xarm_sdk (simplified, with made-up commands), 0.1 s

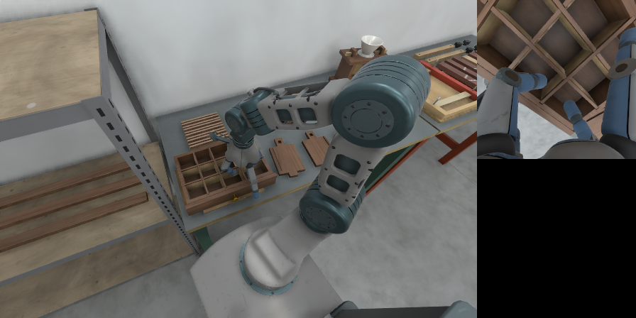R 348 -90 931, 7 -5 -100, -13 -99 4, 44, tips 0 -33 157, 115 0 146, 0 30 157, -109 0 149. Base. Head -30 54. Camera 3 126 1547, 51 -29 -81, -50 -86 0
arm.set_servo_cartesian([347.6, -90.5, 931.1, 177.8, -4.1, -7.4])
arm.set_gripper_position(235)
arm.move_thumb(0.0, -33.1, 156.8)
arm.move_index(115.4, 0.0, 145.6)
arm.move_middle(0.0, 30.3, 157.0)
arm.move_ring(-109.4, 0.0, 149.2)
base.move(0.0, 0.0, 0.0)
head.move(-30.2, 54.1)

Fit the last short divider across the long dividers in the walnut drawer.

arm.set_servo_cartesian([349.7, -92.9, 979.0, 177.8, -3.9, -7.4])
arm.set_gripper_position(354)
arm.move_thumb(0.0, -42.5, 157.2)
arm.move_index(121.4, 0.0, 140.6)
arm.move_middle(0.0, 44.1, 156.9)
arm.move_ring(-121.4, 0.0, 140.2)
